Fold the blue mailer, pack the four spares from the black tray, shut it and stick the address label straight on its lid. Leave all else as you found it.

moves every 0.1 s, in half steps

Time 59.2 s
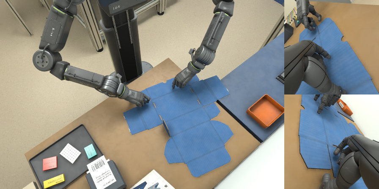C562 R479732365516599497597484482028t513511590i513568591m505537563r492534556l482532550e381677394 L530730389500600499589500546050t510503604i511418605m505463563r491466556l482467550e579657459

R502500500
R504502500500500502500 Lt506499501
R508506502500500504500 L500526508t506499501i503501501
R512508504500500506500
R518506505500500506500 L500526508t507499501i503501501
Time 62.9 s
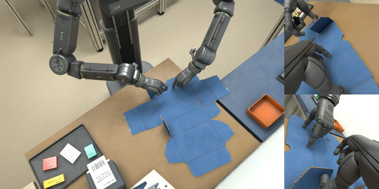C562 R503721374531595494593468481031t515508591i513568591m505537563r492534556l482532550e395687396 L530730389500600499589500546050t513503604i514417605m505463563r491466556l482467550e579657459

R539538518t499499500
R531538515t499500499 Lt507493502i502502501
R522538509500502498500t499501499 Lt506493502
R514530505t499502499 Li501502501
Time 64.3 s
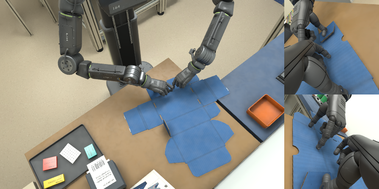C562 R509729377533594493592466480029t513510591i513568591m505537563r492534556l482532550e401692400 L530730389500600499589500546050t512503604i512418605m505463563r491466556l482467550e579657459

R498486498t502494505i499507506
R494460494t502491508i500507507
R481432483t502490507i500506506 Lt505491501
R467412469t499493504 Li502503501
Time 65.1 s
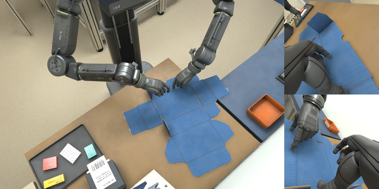C562 R503709365527596494595472483042t513501598i513576599m505537563r492534556l482532550e396681390 L530730389500600499589500546050t512503604i513418605m505463563r491466556l482467550e579657459

R539460414505478536500 Li502504501
R549468420506476538500
R541474438503480532500 Li502504501
Lt504491502
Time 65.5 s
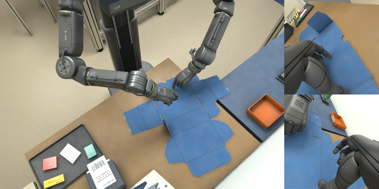C562 R509704353509600500599491495041t513503598i513576599m505537563r492534556l482532550e412672378 L530730389500600500589500546050t512503604i513418605m505463563r491466556l482467550e579657459

R509492486500494508500 Li502505501
R502498496
hold
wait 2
Rt500498502i501503503m500500505
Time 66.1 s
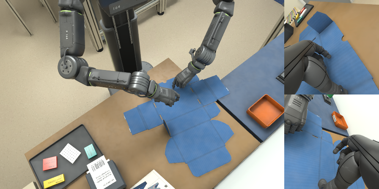C562 R510703352507600500600493497041t513503598i513576599m505537563r492534556l482532550e415670377 L530730389500600499589500546050t512503605i512418605m505463563r491466556l482467550e579657459

Rt501494505i503508505m499503521
Rt501490506i506511506m499524538
Rt502490504i505509503m500544536
Rt501493501i505503501m501546522
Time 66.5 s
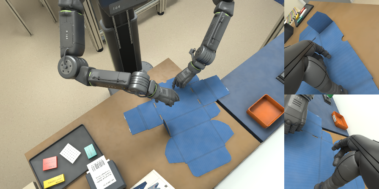C562 R510703352507600500600493496066t514493604i517588604m505555599r492534556l482532550e415670377 L530730389500600499589500546050t512503605i512418605m505463563r491466556l482467550e579657459

Rt499496500i502501500m501532506 Lt505490501i503505501
Rm501517500
hold
hold
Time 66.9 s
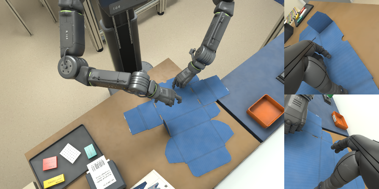C562 R510703352507600500600493496080t513490603i520589604m506589605r492534556l482532550e415670377 L530730389500600499589500546050t512503604i513418605m505463563r491466556l482467550e579657459

hold
Li502506502
hold
hold
hold
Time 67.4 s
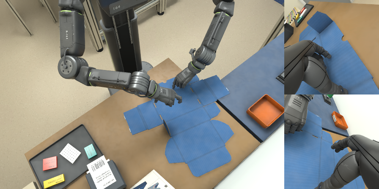C562 R510703352507600500600493496080t513489603i520589604m506590605r492534556l482532550e415670377 L530730389500600499589500546050t512503604i513418605m505463563r491466556l482467550e579657459

Li502506501
hold
Li502507501
hold
hold
hold
Lt504489502
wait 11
Lt505488501i503507501
hold
hold
hold
Li502508501
hold
Li502508502
hold
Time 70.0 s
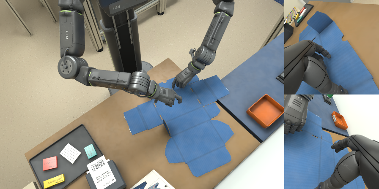C562 R510703352507600500600493496080t513489603i520589604m506590605r492534556l482532550e415670377 L530730389500600500589500546050t512503604i513418605m505463563r491466556l482467550e579657459

Li502509502
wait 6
Lt504487502
hold
Li502509502
Lt505487501
hold
hold
hold
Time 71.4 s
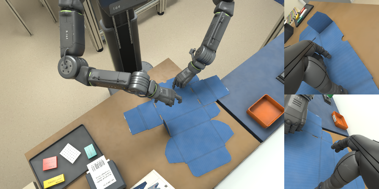C562 R510703352507600500600493496080t513489603i520589604m506590605r492534556l482532550e415670377 L530730389500600499589500546050t512503604i512418606m505463563r491466556l482467550e579657459

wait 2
Li503510501
R504504496500496502500t500509502i500497501m500496500 L498524508t503492500i501506498
R519524483500484506500i500495501m500495500 L498514508t501492495i500509490
R535546469498472510500m500495500 L504500504t501487488i500513487
R543568464498466510500t500504500i500495500m500495500 L522478491t502487488i500512489
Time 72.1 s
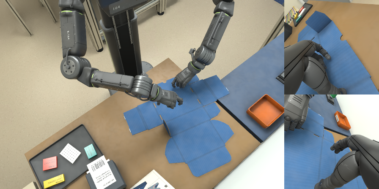C562 R512707350504600501600496503075t513497605i519584605m506585605r492534556l482532550e420670376 L530731389501600501589499546040t512498600i513428597m505463563r491466556l482467550e579657459

R539580466498468510500i500495500m500495500 L543456474i500503494
R523584481498478506500t500505501i500498501m500497501r500500499 L564440459498496502500t500497496i500501498
R510582494t500519500i500491501m500490500r500500498l501501498 L576442447496490502500t500496500i501505498m500500499r500500499l501500499e502478488
R500574500t500499500i500499500m500498500r500500499l501500500 L581456433494476506500t501487498i502514496m500500497r500500497l501500498e495488482
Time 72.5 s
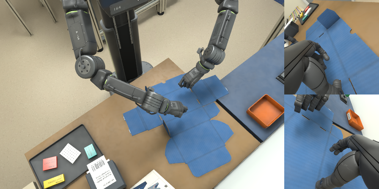C562 R517720345500600501598500518064t513504605i519580606m506580606r492534555l482533550e432670378 L539723384499600500588501547029t513489591i513432591m505463562r491466556l482467550e580654459

R498564502 L585470420492466508500t500497499i500503500m500500499r500501500l501500500e489498476
R498552502r500500501l500500501 L585482414490458510500t500503499i499495501m500500501r500500501e483508473
R498542502t500495499m500502500 L584486410488454510500l500500501
R498534502 L584488410488452510500
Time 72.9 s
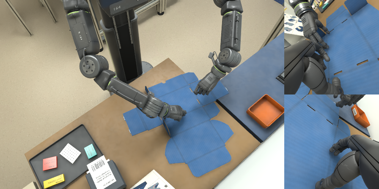C562 R517730345500600500598500518067t513499605i519579606m506579605r492534555l482533550e435673381 L553719370494600495576508564027t513488591i513433591m505463562r492466555l483467550e578654455

R498528502 L582490413488452508500
R496528502 L581500421490452506500
L575518429492454506500
Ri501501499m500503501 L558546452496462502500
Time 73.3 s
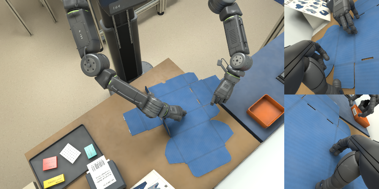C562 R517730345501600500598499518067t512498604i519579606m505578604r492534556l482533550e436673381 L566718357491599488557515581029t513489591i513432591m505463562r492466556l482467550e572657448

L537570472498472500500
Rt500502501 L516578489500484498500
Ri501502500m499505502 L504570494
L498548496
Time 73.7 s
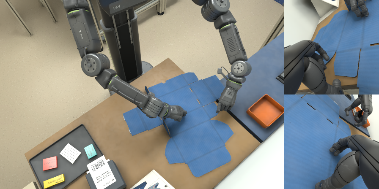C562 R518730345501600499598499518068t513497604i520579605m506577604r492534556l482533550e437673381 L571729353492599486546516587029t513489591i513432591m505463562r492466556l482467550e565663443

Rt500503501m499506502
Rm499507502
hold
Rt500504500m499508502
Ri500499500
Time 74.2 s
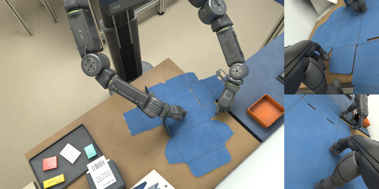C562 R518730345501600499598500518068t513498605i520580605m505577604r492534556l482533550e437673381 L571732353493599486546516587029t513489591i513432591m505463562r492466556l482467550e563664442

Rm499509502
Rt500504501m499509503
Rm499509503 L500504496
Rt500504501m499510502
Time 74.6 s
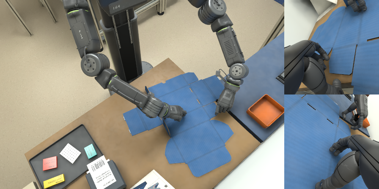C562 R517730345501600499598499518068t513498604i520580605m506578605r492534556l482533550e436673381 L570732353493599486546516587029t513489591i513432591m505463562r492466556l482467550e563664442

Rt500504501 L502504496
hold
Rt500504500m498511501
hold
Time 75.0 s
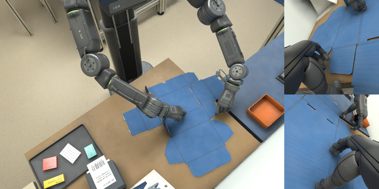C562 R517730345501600499598499518067t513499605i520580605m506578605r492534556l482533550e436673381 L570732353493599486546516587029t513489591i513432591m505463562r492466556l482467550e562665441

Rm498512501
L498504496502498500500
R498528502 L494508494
R500530502m498512501 L490510492504498498500
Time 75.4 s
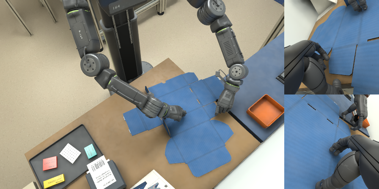C562 R517730345501600499598499518067t513499604i520580605m505579605r492534556l482533550e436673381 L570732353493599486545515588029t513489591i513432591m505463562r492466556l482467550e562665441

L486508491506498498500
Rt500504501m498513501 L484506491
L484504491504500498500
L490504492
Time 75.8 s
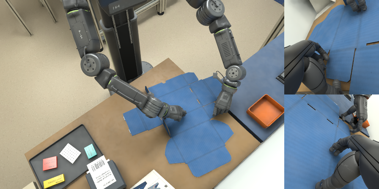C562 R517730345502600499598499518068t512498604i520580605m505578605r492534556l482533550e437673381 L568733352494599489545513588030t512490591i513432591m505463562r492466556l482467550e561664440

Rm498514501 L492502492498500500500
Rm498515501 L494500494496500504500
Rt501506501m498516501 L494496494492500506500e512500511
L494490494492500506500t503498499
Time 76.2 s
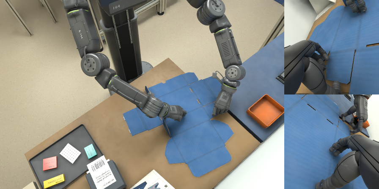C562 R518730345502600499598498518068t512498604i520580605m505577605r492534556l482533550e437673381 L567733352494599487545514588031t510491591i513432591m505463562r492466556l482467550e562664441

Rm498517500 L494486494492500504500t504497499
L492480494492500504500
Rt501507501m498518500 L488476492492502504500t505496498
L484470491492504506500
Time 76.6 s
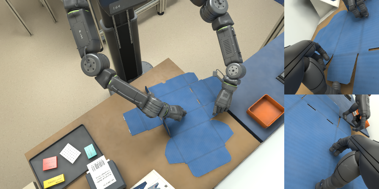C562 R518730345502600499598499518068t512498604i520580605m505577605r492534556l482533550e436673381 L567729352492598483545519587032t510492592i513432591m505463562r492466556l482467550e565664443

L478468489492506506500t506495497
Rm499519500 L471466485492508506500
Rt501508501 L465468483492508506500
Rm499520499 L457470480492510506500t507496498
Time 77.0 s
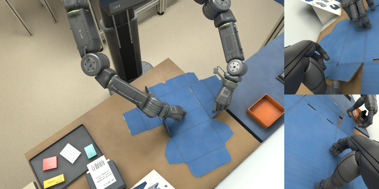C562 R517730345502600499598499518068t512498604i520580605m505577605r492534556l482533550e436673381 L564723351489597479548524584029t511489590i513432591m505463562r492466556l482467550e568662445

L447476476492510506500
Rt502508501 L441486472492512506500
L435500471492514506500t504501500
Rt501508501i499498501m501499501 L437512473494514506500t502504500
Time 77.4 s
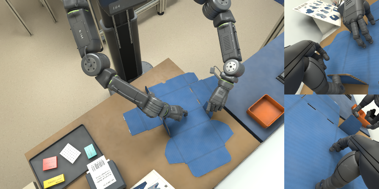C562 R518730345500600499598500518077t512498604i521580605m504595604r492534556l482533550e437673381 L555718347485596476553529580024t517483589i513432591m505463562r492466556l482467550e567661444

R496528500t501517501i499492501m501483501r500500498l500500498 L435522475494514506500t500505501
Rt501529499i498486501m501475500 L441530476494514504500t499508501
Rt502540495i498481500m500472499r500500497l501500498 L447532478492512504500t498505500
Rt502541495i498481500m500476499l501500498 L453536482t497504500
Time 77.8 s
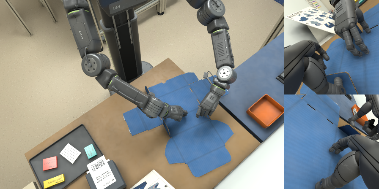C562 R518730345500600500598500518064t513501605i520577605m505578604r492534554l482533548e437673381 L545721343480595474558533575029t516489590i513432591m505463562r492466556l482467550e560665439

Rt502533496i499486500m500486499r500500498 L461540484496504502500t497503500
Rt501516499i499493501m500500501r500500498l500500498 L471542487
Rt501502500i499498500m500507501r500500498l500500498 L482540489
Rt500496500i499500500m500509501r500500498 L490532492t499501499
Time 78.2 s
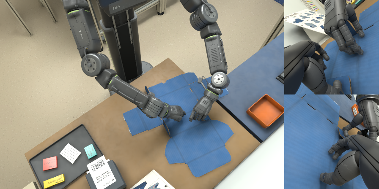C562 R517730345500600500598500518043t512515605i520573606m505568605r492534551l482533546e437672381 L540727341478594473559534573031t513491591i513432591m505463562r492466556l482467550e553668436

Rt500494501i500502500m500507501r500500498l500501498 Lt499500499
Rt501492501i500504500m500505501r500501498 L498510496
Rt501491501i500505500m500504500
Rt501490500i500506500r500501500 Lt499500499
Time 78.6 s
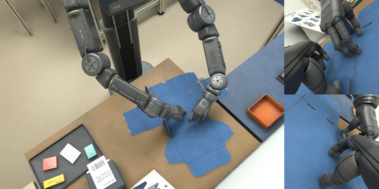C562 R518730345500600500598500518047t512513605i519571606m505573605r492534549l482534544e438672381 L539729341479594473559534573031t513491591i513432591m505463562r492466556l482467550e551669434

Rt501489500m500505500r500500502l500500502
Ri500507500
Rt501489500r500500503l500499503 Lt500500499
hold
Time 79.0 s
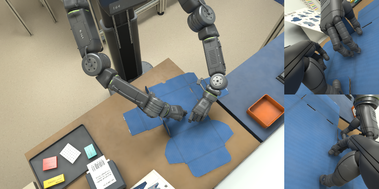C562 R518730345500600500598500518050t512512604i519571606m505578605r492534552l482533547e438673381 L539729341479594473559534573030t512490591i513432591m505463562r492466556l482467550e551669434

Rr500500502
Rt501488500m500501500l500500501
Rr500500502
Rl500500501
hold
R500502496500500500500
hold
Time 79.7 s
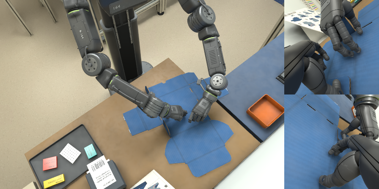C562 R518730345500600500598500518056t512506605i519572606m505579605r492534554l482533549e437673381 L539729341479594473559534573030t513490590i513432591m505463562r492466556l482467550e551669434

Rl501500501
Ri500506499
L496506504
hold
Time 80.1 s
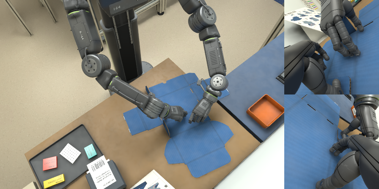C562 R518730345501600500598499518066t512500604i520579605m505578605r492534554l482533549e437673381 L540729340479594474559534573029t513489590i513432591m505463562r492466556l482467550e551669434

R498500500 Lt500501500
hold
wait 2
L502480506
R500500502r500499500 L508454510t501501500
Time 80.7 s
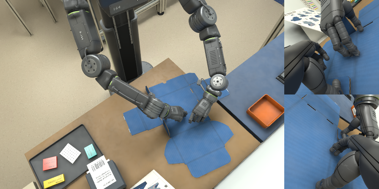C562 R518730344501600500598499518066t513500604i520579605m505578605r492534554l482533549e437673381 L540728340479594474559534573029t513489591i513432591m505463562r492466556l482467550e552669435

Rt500498500i500501500m500502500r500499501 L525426521t501501500
R498500504i500502500m500503500l500500501 L538416538
R496502506t500498500 L551420562
R492502508500502502500 L555432584e588470586
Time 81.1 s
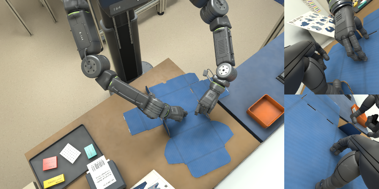C562 R518730344501600500598499518070t512498604i520581605m505580605r492533555l482533550e436673381 L546716346479594473559534573030t513490591i513432591m505463562r492466556l482467550e565665444

R493494514500508502500t500499500m500503501 L548460604498498502500e582482605
R491486520500518502500 L533488619498496504500e571492615
R491484530500530500500 L517512627496496504500e557500622
R491488536500540500500m500499500 L509522632496496506500
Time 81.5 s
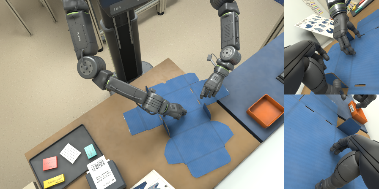C562 R517728348499600500600501507072t512497604i520581605m505583606r492533555l482533550e431674381 L552713365479593471557536574030t513490591i513432591m505463562r492466556l482467550e578662462

R492492540500546498500 L503528632496496504500
R492496542500548498500 L503530632496496506500
R492496542500550498500 L503534628496496504500
R490498542502550500500 L503542618496496504500
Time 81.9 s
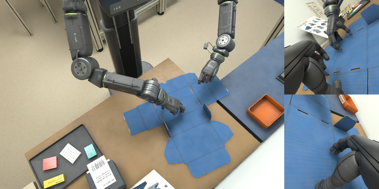C562 R516727354500600499598500480072t512497604i520581605m505582605r492533555l482533550e424678382 L553718386477592468554540574030t513490591i513432591m505463562r492466556l482467550e583662483

R492502542502548500500 L500554590
R491508536500542500500 L498568558
R495516526500530498500 L495574528e480540507
R497524514 L494574510e478542491
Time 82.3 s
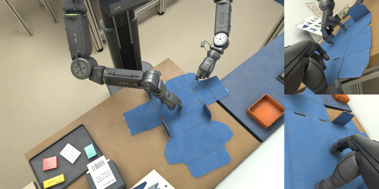C562 R515729360500600500591500459072t512497604i520581605m505582605r492533555l482533550e421683386 L553729395477591467553541574030t513490591i513432591m505463562r492466556l482467550e581666493

R496528504 L488556498
R496528502 L482536495500498500500
R496526502 L472518491
L465506485
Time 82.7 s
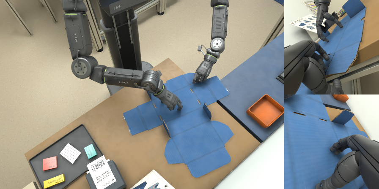C562 R515730360501600499590499457072t512497604i520581605m505581604r492533555l482533550e421684387 L550735394477591466552541575030t513490591i513432591m505463562r492466556l482467550e578671491

R494526500 L469496483
R494526500 L475488487
Rt502502501m501501502 L486478493
Rm501501502 L492468496502502500500
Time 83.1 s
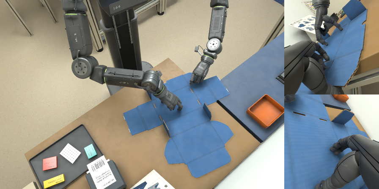C562 R516730360501600499590499457072t512496604i520581605m505581604r492533555l482533550e421684387 L546733393477591466552541575030t513490591i513432591m505463562r492466556l482467550e579671489

L492460496502504498500
Rm501502502 L486452495502508498500t499499500
Rt502503500 L476450491504510498500
L467452487504512498500e519462475
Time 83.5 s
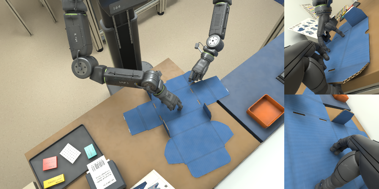C562 R516730360501600499590499457072t512496604i520581605m505581604r492533555l482533550e421684387 L544726392477592469556539573030t512490591i513432591m505463562r492466556l482467550e581666488

L459458484504514498500
Rm501502502 L453464480504514498500
Rt502504501 L447474478504514498500
L443484476504514498500
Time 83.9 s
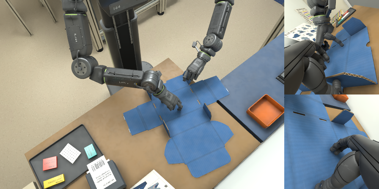C562 R515730360501600499590499457072t513496604i520581605m506581605r492533555l482533550e421684387 L536720389476593472562537569030t512490591i513432591m505463562r492466556l482467550e583661482

Rm501503502 L441496476504514498500
L441508476504514498500t501499499
Rm501503502 L443520478502512498500
Rt502504501 L449530480502510498500
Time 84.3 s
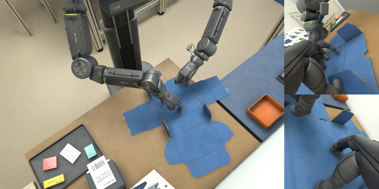C562 R515730360501600499590498457072t513497604i520581605m506581605r492533555l482533550e421684387 L527722386475594476567535565029t513489590i513432591m505463562r492466556l482467550e581663474

Rm500503502 L457536482502506498500e482516461
L467540485
Rt501504501m500503502 L478538489t500501500
L484534493
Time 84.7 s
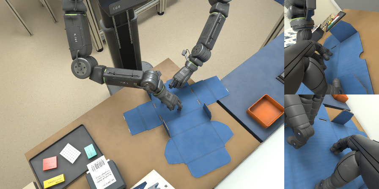C562 R515730360501600499590498457072t513497604i520581605m506581605r492533555l482533550e421684387 L522728384475594477569534564029t513489590i513432591m505463562r492466556l482467550e578666469

hold
Rt501505501m500503502 L496512496t500501500
hold
Rt502504501
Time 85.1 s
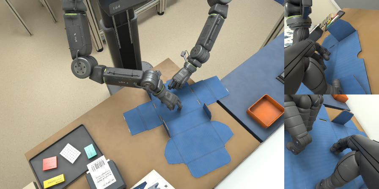C562 R515730360502600499590498457071t512498605i520581605m505582606r492533555l482533550e421684387 L521729384475594477569534564029t513489590i513432591m505463562r492466556l482467550e577667468

hold
hold
Lt501502500
hold
hold
Rm501503501 Lt500502500
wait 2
Rt503503500 L514484501t501495500i501505500
L532462507500502500500
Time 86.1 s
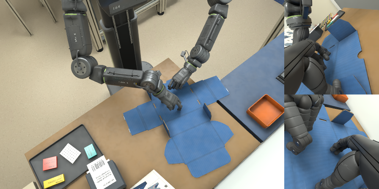C562 R515730360501600499590498457071t513498605i520581605m505582605r492533555l482533550e421684387 L521729384476594477569533564029t513489591i513432591m505463562r492466556l482467550e578667468

L551446514500498498500t500495500
L557448522502496494500t500497500i500503500
Rm500503501 L551468532499500486500t500499500i499500500
Rt502504501 L538490540495508476500t500497499i500505499m500500499r500500499l500500499
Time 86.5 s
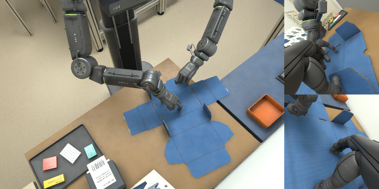C562 R515730360502600499590498457072t513497604i520581605m506581605r492533555l482533550e421684387 L529721387479595477569531565021t514484591i514437591m505463562r492466556l482467550e582660474

L526506547491516470500t501489497i502513496m500500497r500500497l500500498e519466531
Rm500503501 L520512549489520466500t502481494i504520491l501500498
L518514551489522466500t500500501i500499501m500500501r500500501l500500501
L516516549489522466500t499508502i498490504m500500502r500500502
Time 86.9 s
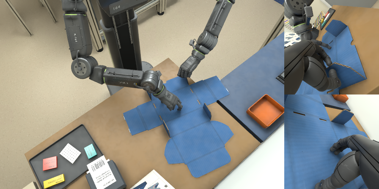C562 R515730360501600499590499457072t513497604i520581605m506581605r492533555l482533550e421684387 L534722395494596472580522556000t515471587i517452586m505463560r492466553l482467548e585655479

L511512536493516476500t499513504i497485506
Lt500507501i499493502m500500501
Rt502504501 L502506506500504496500
Rm500503502
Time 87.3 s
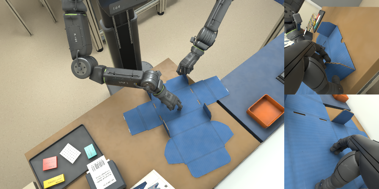C562 R515730360501600499590499457071t513497604i520581605m505582605r492533555l482533550e421684387 L536723399502595469586515550020t514483591i514438592m505463562r492466555l482467550e586654482

Lm500501501
hold
Lt500495500i500505500
hold
